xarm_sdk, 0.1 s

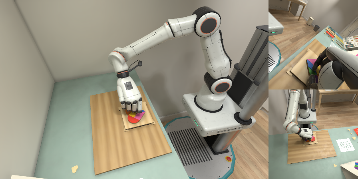R 543 23 27, 0 0 -100, -22 98 0, 8, tips 24 45 155, 26 86 157, 9 63 94, -14 59 84, -30 57 76. Base. Camera 619 558 649, -11 -74 -66, -98 18 -3
arm.set_servo_cartesian([542.7, 23.4, 27.3, -179.9, -0.2, -167.4])
arm.set_gripper_position(50)
arm.move_thumb(24.5, 45.1, 154.8)
arm.move_index(25.7, 86.1, 156.5)
arm.move_middle(9.3, 62.7, 94.3)
arm.move_ring(-14.3, 59.0, 84.0)
arm.move_little(-30.5, 57.3, 76.2)
base.move(0.0, 0.0, 0.0)

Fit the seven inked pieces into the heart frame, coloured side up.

arm.set_servo_cartesian([542.8, 23.6, 30.4, -179.8, -0.2, -167.4])
arm.set_gripper_position(74)
arm.move_thumb(24.5, 41.1, 154.8)
arm.move_index(24.7, 92.2, 156.5)
arm.move_middle(9.3, 62.7, 96.3)
arm.move_ring(-14.3, 59.0, 86.0)
arm.move_little(-30.5, 57.3, 77.2)
base.move(-0.1, -0.1, 0.0)
